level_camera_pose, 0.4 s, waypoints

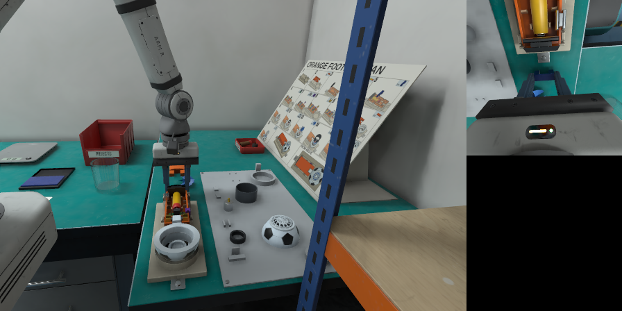R -134 335 617, 0 100 0, -97 0 -22, 40. Base. Camera 359, 2 36 93, 100 -5 0
R467584404500600500403500478040 B500500500

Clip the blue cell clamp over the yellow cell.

R467578403500600500403500478001
